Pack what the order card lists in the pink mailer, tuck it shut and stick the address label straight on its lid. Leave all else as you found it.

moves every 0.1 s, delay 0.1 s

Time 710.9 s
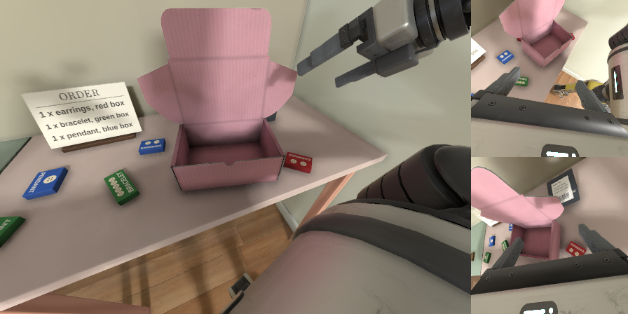C544 R542527333452566558587531538110e618534270 L440516276557564551567499426110e381534207 E463544

hold
R500498500 L500498500
R500492500e500492500 L500492500e500492500
R500484500e500484501 L500483500e500484500
R500477500e500479504 L500476500e501479502
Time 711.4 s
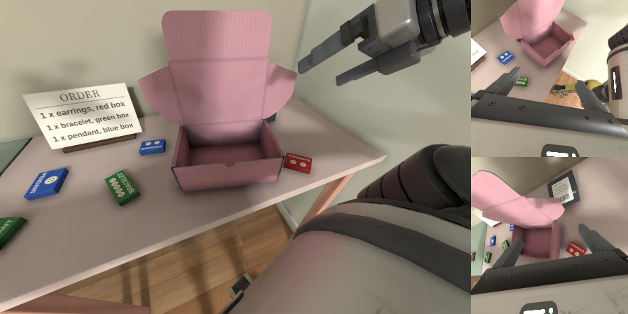C544 R542526333451566558587531538110e618535271 L440516276557564551567499426110e381534207 E463544

R500479500e500481503 L500480500e501481501
R500483500e500484501 L500484500e500484500
R500485500e499485499 L500485500e500485501
R500482500e500482499 L500482500e500482500
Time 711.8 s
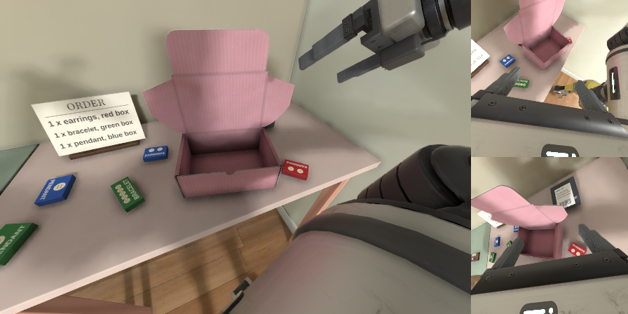C544 R542525333452566558587531538110e618534272 L440514276557564551567499426110e381533208 E463544

R500480500e500479499 L500480500e500479499
R500479500e500479500 L500479500e500479499
R500480500e500479499 L500480500e500479499
R500484500e500481495 L500484500e500482497
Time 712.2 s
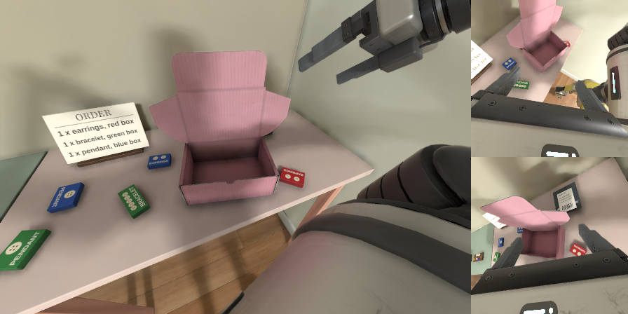C544 R542525333452566558587531538110e618535272 L440515276557564551567499426110e381534208 E463544

R500492500e500488495 L500492500e499490497
hold
hold
hold
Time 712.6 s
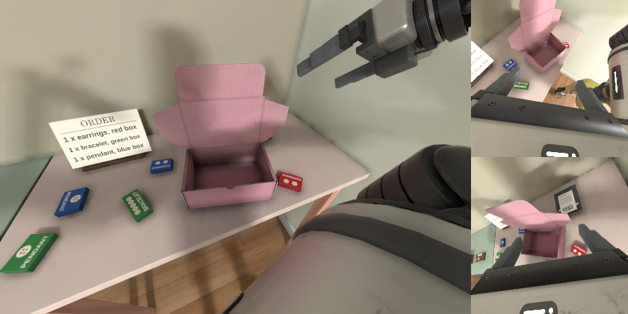C544 R542527333452566558587531538110e618534270 L440517276557564551567499426110e381534207 E463544

hold
hold
B498500495
B495500483
B490500468
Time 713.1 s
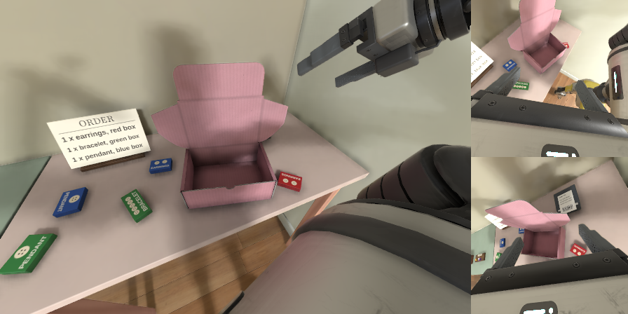C544 R542527333452566558587531538110e617534271 L440516276557564551567499426110e381534206 E463544

R502500499 B485501453
B481501442
L501499500 B478501433
R501499499 B477501429
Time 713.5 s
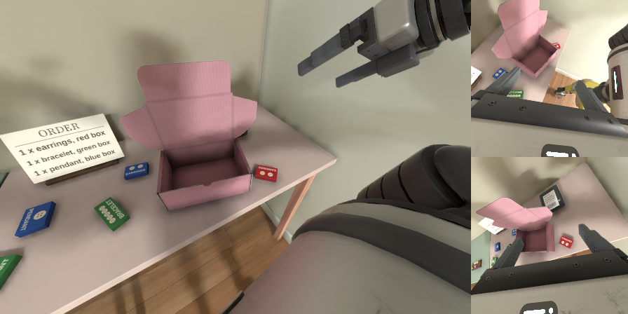C544 R542527333452566558587531538110e616534274 L440516276557564551567499426110e380534205 E463544

L501500500 B477502427
B477502430
R499500500 B479501436
B482501445
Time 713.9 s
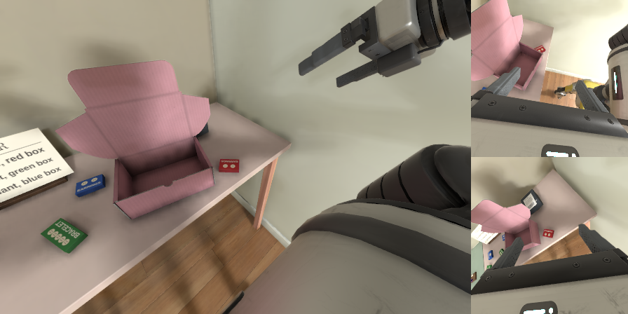C544 R543527333451565558587531538110e616534273 L440516276557564551567499426110e380534205 E463544

B487501457
R498500501 B491500471
L498500500 B496500487
R498500501 L499500500
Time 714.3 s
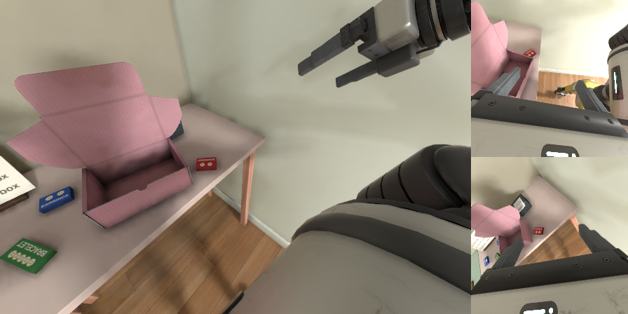C544 R542527333451565558587531538110e617534271 L440516276557564551567499426110e381534207 E463544

hold
R499500500
hold
hold
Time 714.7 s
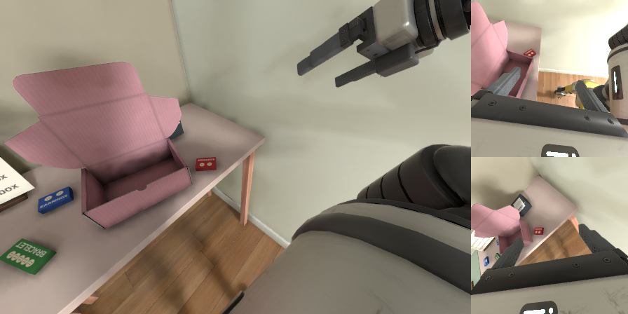C544 R542527333452566558587531538110e618534270 L440516276557564551567499426110e381534207 E463544

hold
hold
E513498
E539494
E573488
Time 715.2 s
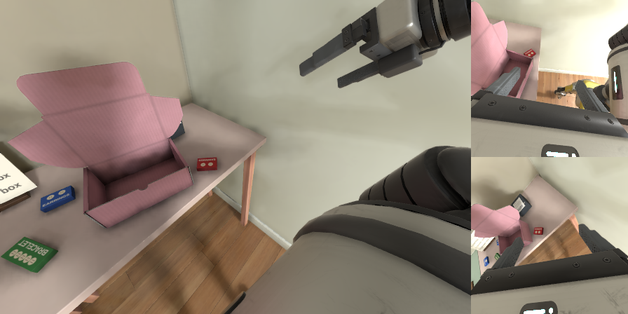C544 R545527332453566559588531536110e619534267 L441516277558564550566499425110e380534210 E464544

E604484
E625480
E632479
E623481
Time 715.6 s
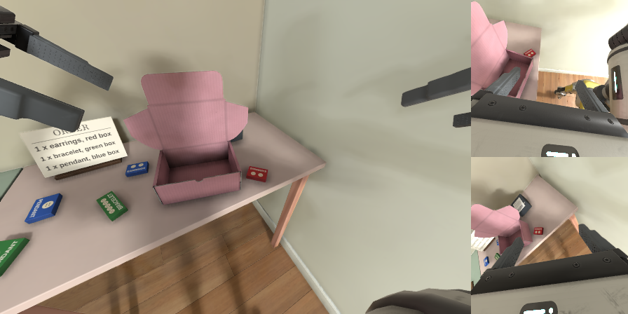C540 R584528303482566573595531495110e624536213 L467518297574564521528499404110e383535262 E489540

E599485
E564490
hold
hold
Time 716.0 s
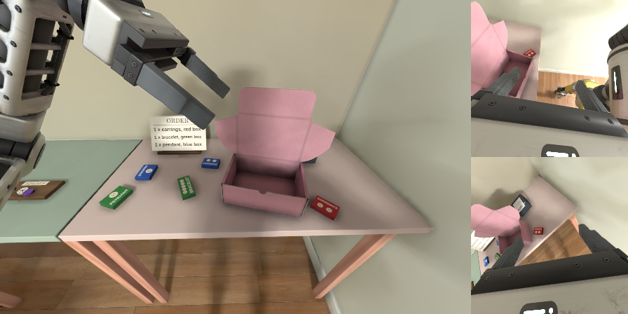C537 R606530263513566574585531458110e608537165 L497519304576564490487499401110e406537305 E513536

hold
hold
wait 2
R498505507499496499469 L498505503499496501464
R496511514499492498500 L496512507499491501500
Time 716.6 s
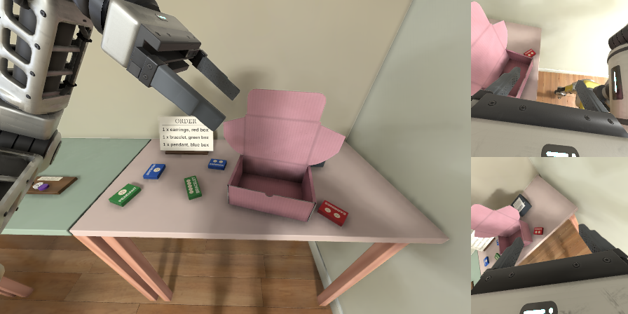C536 R607530260515566574584531456110e606537162 L499519304575564488485499401110e408537307 E514536

R494517521499488496500 L493518512498486501500
R492520526498485495500 L491522514497483502500
R491521528498483495500 L491523515497482503500
R492521529498483495500 L491524515497481503500
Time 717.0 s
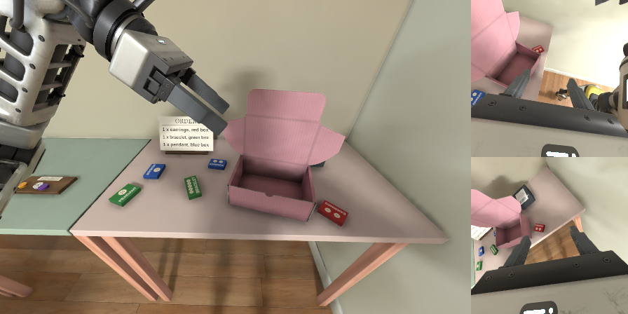C536 R605536269505567574592525470079e610536167 L496526309575566500504496400074e402539303 E514536

R492522528498483495500 L490523515497481502500
R491524527498483495500 L489523515497482502500
R491525527498484495500 L489524515497482503500
R490526528498484495500 L490524514497481503500
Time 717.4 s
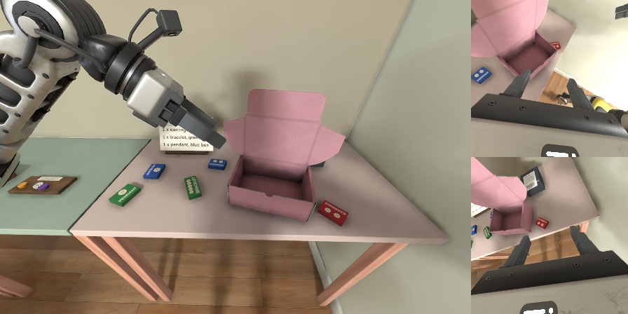C536 R601546281491569572598518494079e617534175 L492536315570569517531492405074e395540297 E514536

R489527527498483496500 L490524514497481502500
R488529527498483496500 L489523514498482502500
R487531527498483495500 L489523514498482503500
R486533527498484495500 L489524514497481503500
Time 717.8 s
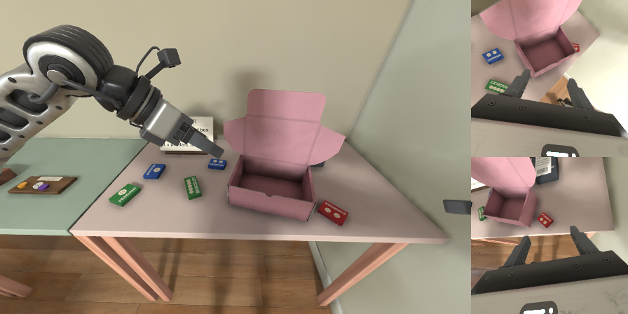C536 R596558293479573565598512519079e624533188 L487547321561572533556490418074e391541293 E514536

R485535527498484495500 L489524514497481502500
R484537527498483495500 L488524514497482502500
R483538526498483495500 L488523514497482503500
R483539526498484495500 L488524513497481503500
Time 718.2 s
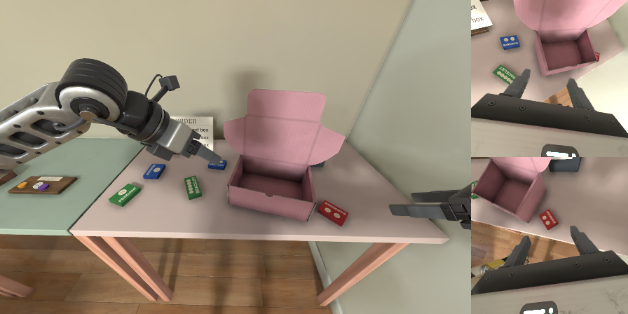C536 R590573305469577556590506543079e629535205 L482557327548576545577489437074e391543292 E514536

R483539527498484496500e501512543 L489524513497481502500
R484539526498484496500e498511542 L489524513497482502500
R487532521499486496500 L488523513497482503500
R490524515499490497500 L488523512498481503500
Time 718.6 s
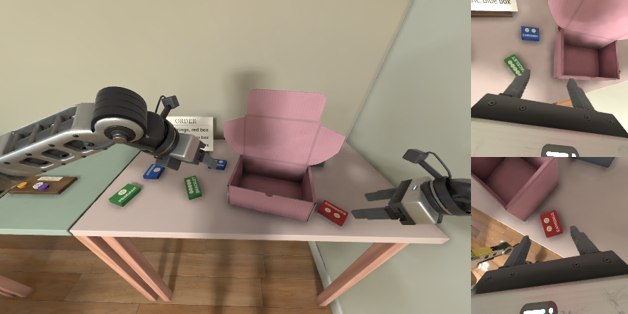C536 R583590316461580545577502564079e629540224 L477567333531580552592490461074e393546294 E514536

R494512508500495498500 L488523511497481503500
R498504503 L488523511497482503500
L488524511497482502500
L488524511497481502500
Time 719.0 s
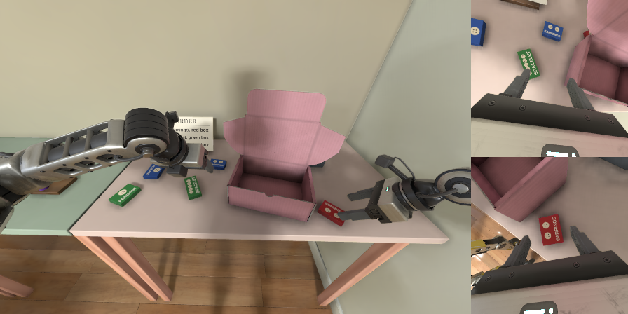C536 R580597321460582541571500571079e628543231 L472577338513583555599493488074e397550296 E514536

L487523512497481503500
L488523512498482503500
L488523511498482503500
L489522510497482502500
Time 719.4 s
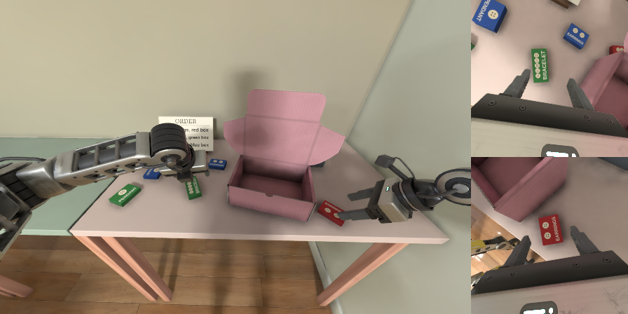C536 R580597321460582541571500571079e628543231 L467588343495585552599496516074e401555299 E514536

L491519508498485502500e509505505
L493514506499489502500
L496507503499494501500
hold
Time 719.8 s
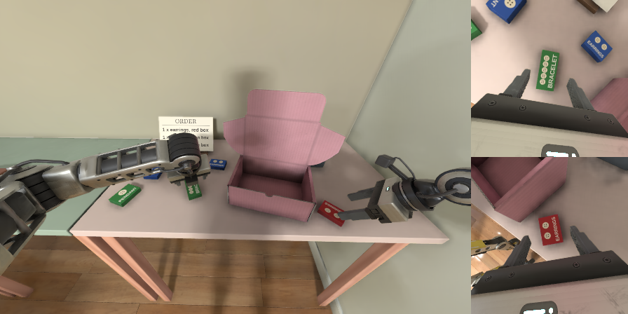C536 R580597321460582541571500571079e628543231 L463596347481586547593500538074e405558301 E514536

L500500500
hold
L500501501
L499509504
L497518507
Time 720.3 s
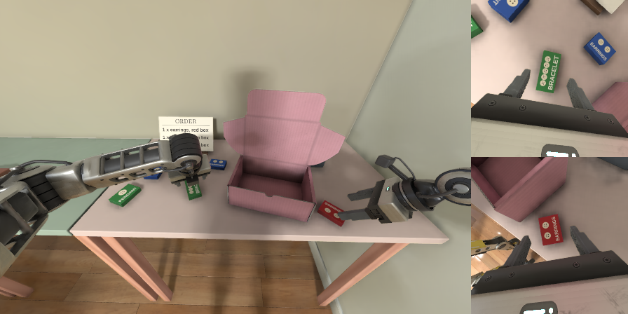C536 R580597321460582541571500571079e628543231 L462597348480587546592500539074e405558301 E514536

L496524509
L496524510
L497518507
L498512504
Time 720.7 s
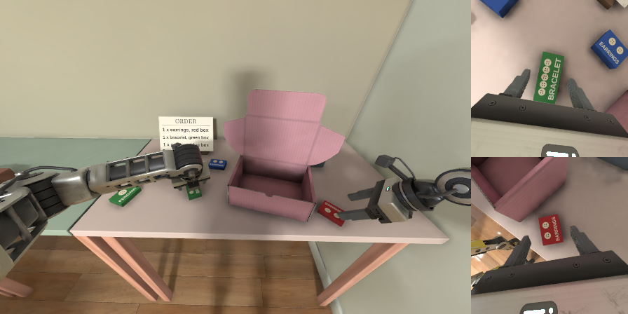C536 R580597321460582541571500571079e628543231 L461607351480587546592501540074e405561300 E514536

L499506502
hold
hold
L500499500500500500467
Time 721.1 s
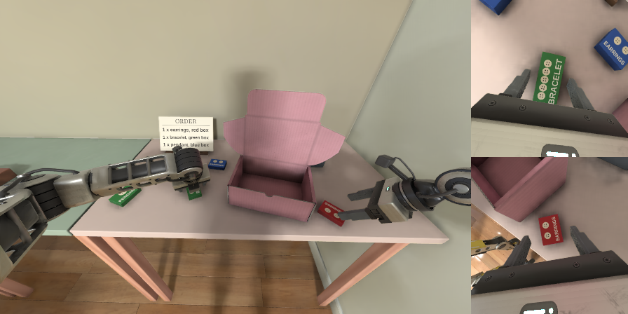C536 R580597321460582541571500571079e628543231 L461609352480587546592500539074e405562299 E514536

hold
hold
L500500500
hold
L500500500500500500496
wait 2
L503488496
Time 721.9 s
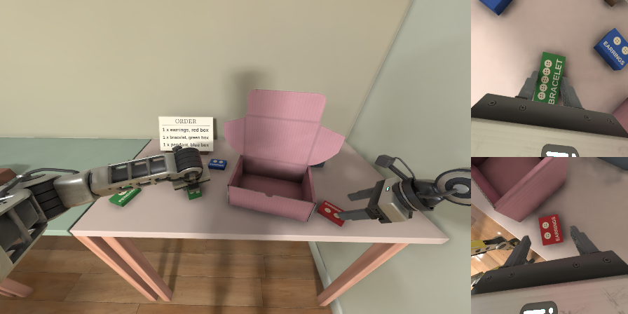C536 R580597321460582541571500571079e628543231 L461609352480587546592500539044e405562299 E514536

L507475493500501500500
L519465494500506500500
L532462497499511500500
L540462500499515500500
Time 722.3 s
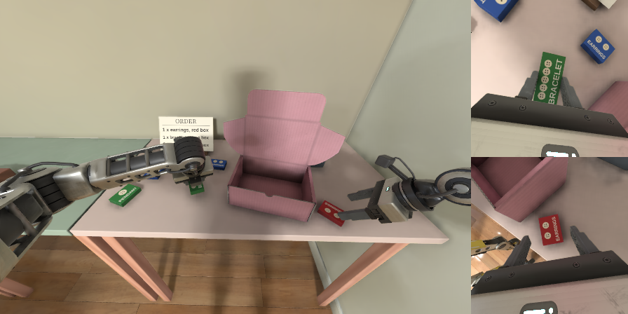C536 R580597321460582541571500571079e628543231 L466598350483587547594500534044e407560301 E514536

L545465502499517500500
L548469501500517499500
L551474499500518499500
L553482499501518500500
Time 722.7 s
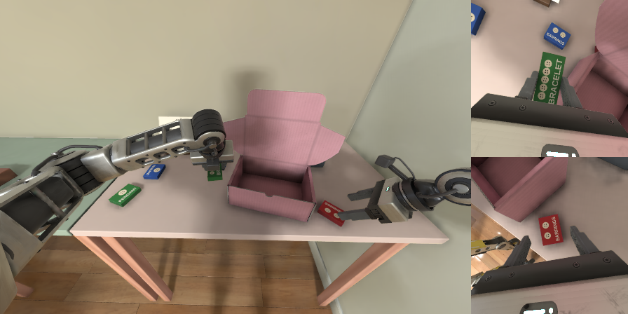C536 R580597321460582541571500570079e628543231 L486583350495587549600500510044e419556310 E514536

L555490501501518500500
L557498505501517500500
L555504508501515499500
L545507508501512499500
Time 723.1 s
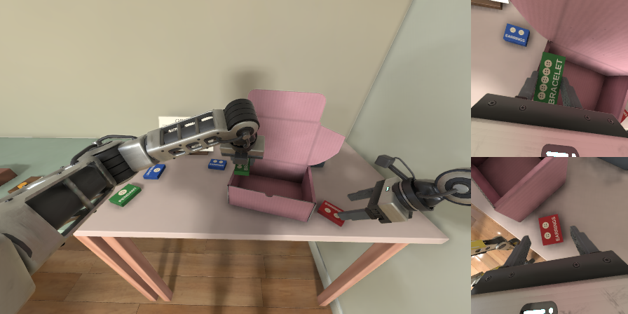C536 R580597321460582541571500570079e628543231 L510580351507587549599501484044e435553315 E514536

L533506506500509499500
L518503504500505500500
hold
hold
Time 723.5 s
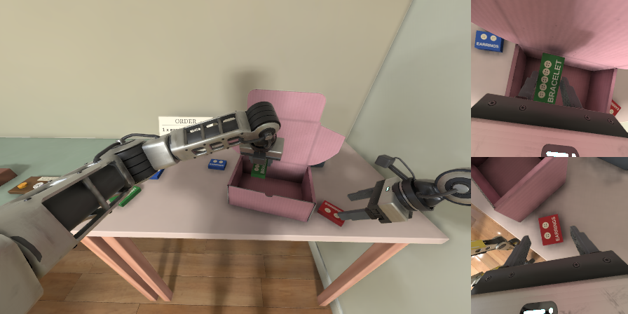C536 R580597321460582541571500571079e628543231 L522582354513587548596501473040e446553316 E514536

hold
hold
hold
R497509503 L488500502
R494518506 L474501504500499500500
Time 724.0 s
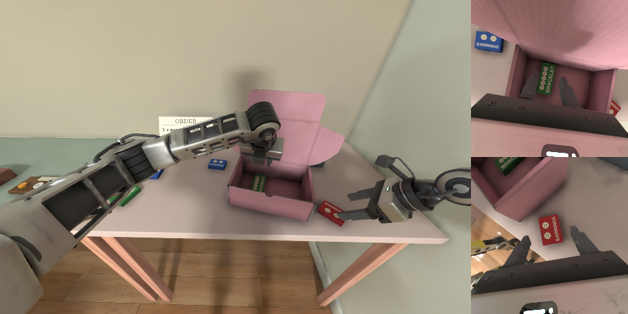C536 R580597321460582541571500571079e628543231 L522582354513587548596500473040e446553316 E514536

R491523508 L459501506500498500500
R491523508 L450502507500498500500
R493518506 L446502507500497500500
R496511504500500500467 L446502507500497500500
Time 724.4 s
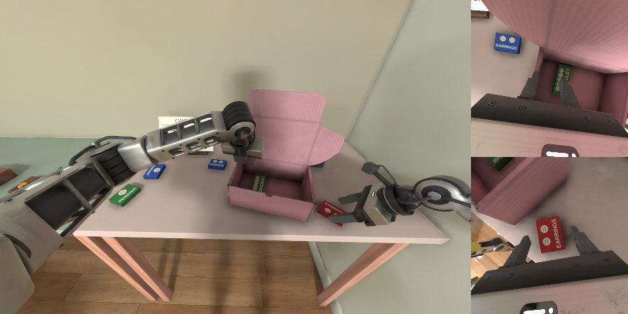C536 R577606324460582541571500571079e626547236 L506582356512586549597500475040e431554314 E514536

R498505502 L447502507501498500500
L446503508501497500540
L446505508501497500540
L447506508501497500529
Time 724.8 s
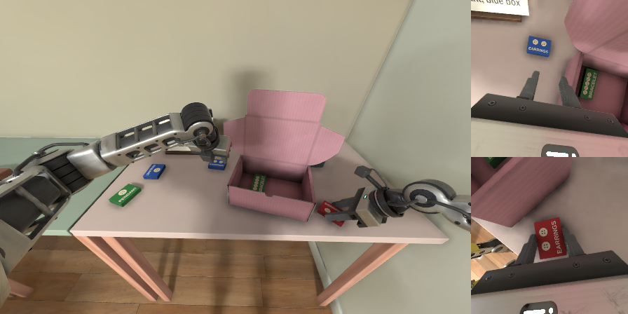C536 R576609325460582541571500571050e625548238 L483583359511586550598500479055e412553307 E514536

R500500500500500500496 L447508507501497500500
L447509507501496500500
L447511507501496500500
L447511508502496500500
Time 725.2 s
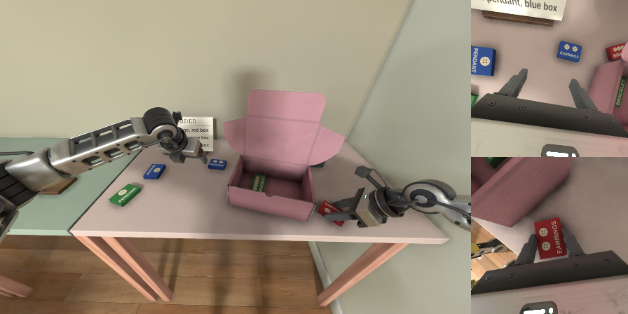C536 R575609325460582541571500571049e625548238 L460586362508585552599500484084e395551295 E514536

L448513507502496500500
L448514507502495500500
L448514507502495499500
L449513507502496499500
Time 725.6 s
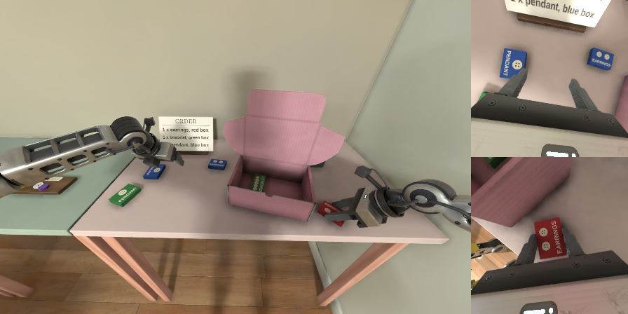C536 R575609325460582541571500571049e625548238 L437592365505584555600500490084e385547283 E514536

L457511506502497500500
L469509504501497500500
L484505502
hold
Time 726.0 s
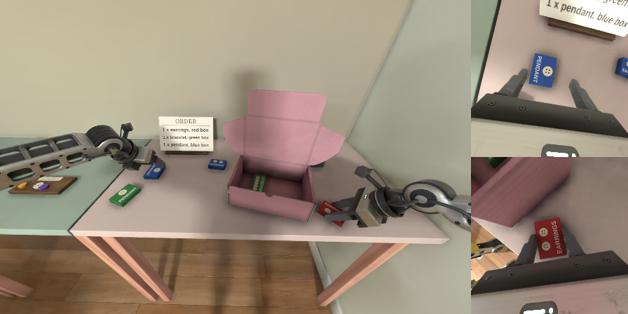C536 R576609325460582541571500571049e626548238 L419597368503582557600500495084e380543275 E514536

L500500500
hold
R501499500
R504489497
R506476496500502500500
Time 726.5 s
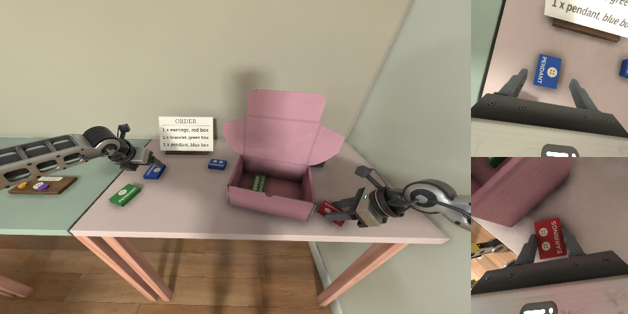C536 R576608324460582540571500571049e625548237 L417597368503582557600500496084e380543275 E514536

R503466502500508500500
R498461511500514500500
R494463518500518500500
R492467520500519500500
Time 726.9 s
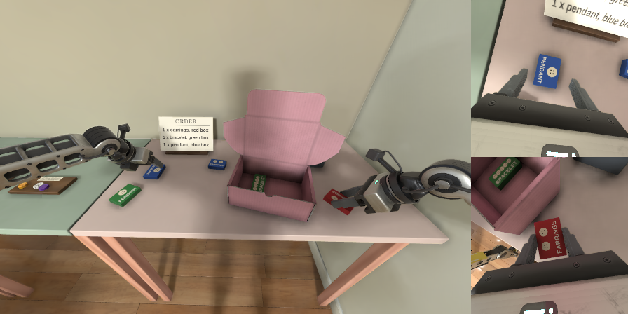C536 R576593327466582546580500560049e627544236 L417597368503582557600500496084e380543275 E514536

R490471520501519501500
R487473518501519501500e492490523
R483477516500519500500e491489525
R478483514500519500500e486491531
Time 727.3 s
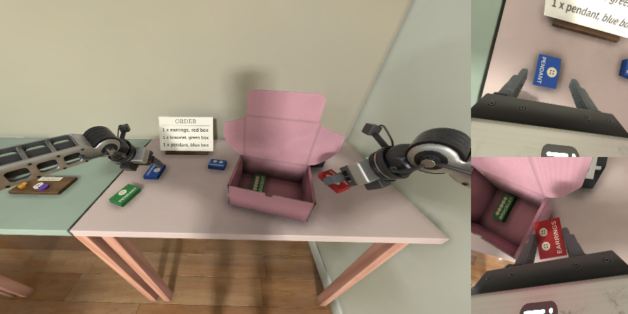C536 R572581335480581555594500535049e624540244 L417597368503582557600500496084e380543275 E514536

R472489511499519500500 Le500497501
R468494510499519500500
R466499512500519500500
R465505515500519500500
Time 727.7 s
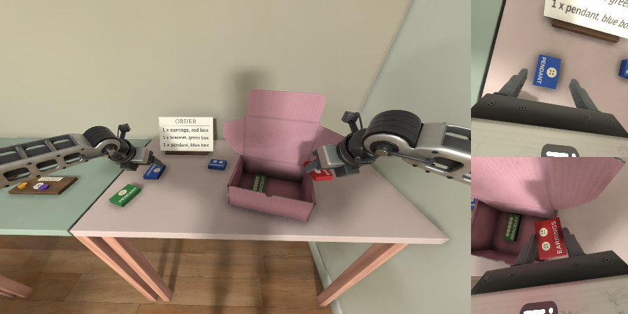C536 R559577340496582557600500508049e617536259 L417597368503582557600500496084e380542275 E514536

R466508520500519500500
R469510523500518500500
R475510520500515501500
R481507515500511501500
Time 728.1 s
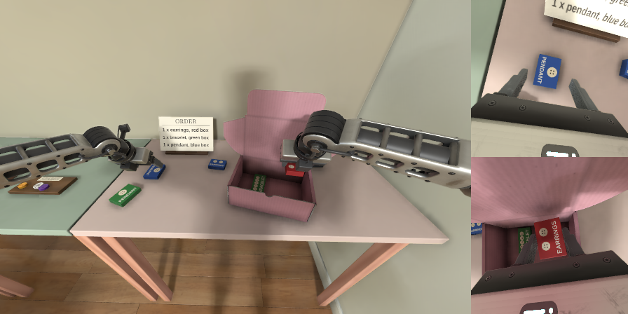C536 R545580349511582556598500481049e601537276 L417597368503582557600500496084e380542275 E514536

R490504509500506500500
hold
hold
hold
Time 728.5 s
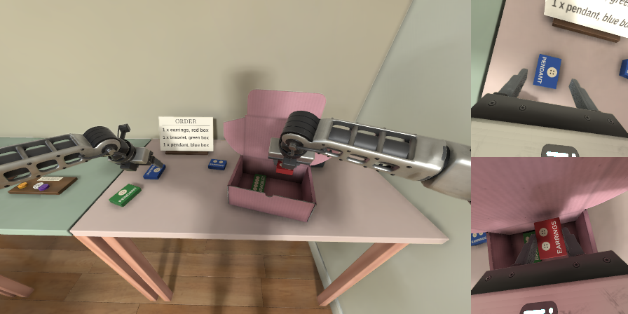C536 R542582352516582555596500473049e593538281 L417597368503582557600500496084e380542275 E514536

R500511500 L500509505
R500523500 L500518510
R500536500 L500524513
R500543500 L500524513
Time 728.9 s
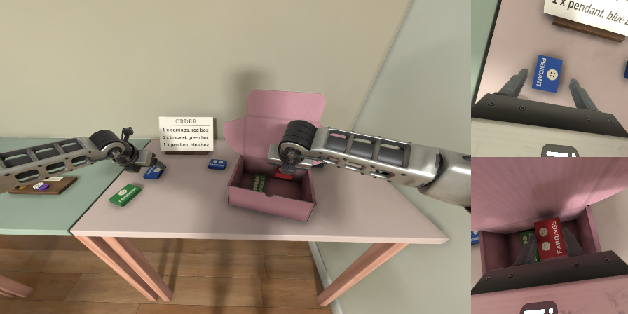C536 R542589352516582555596500473049e593541281 L417602371503582557600500496084e381544277 E514536

R500543500 L500518510
R500537500 L500511506
R500525499 L500505503
R500514499
